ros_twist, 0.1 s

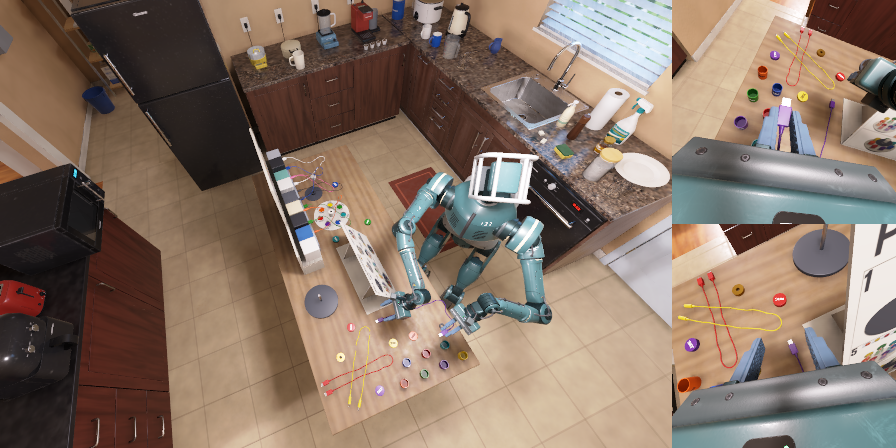R 652 -73 164, 50 -44 -74, -65 -76 1, 57. L 574 171 237, 69 -27 -67, -36 -93 1, 17. Base. Camera 1005 79 1508, -36 -40 -84, -66 75 -8

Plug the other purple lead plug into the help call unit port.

right_twist: {linear: {x: 0.006, y: 0.001, z: -0.248}, angular: {x: 0.00, y: 0.00, z: 0.00}}
right_gripper: {position: 0.057}
left_twist: {linear: {x: 0.000, y: 0.000, z: 0.000}, angular: {x: 0.00, y: 0.00, z: 0.00}}
left_gripper: {position: 0.000}
cmd_vel: {linear: {x: 0.000, y: 0.000}, angular: {z: 0.00}}
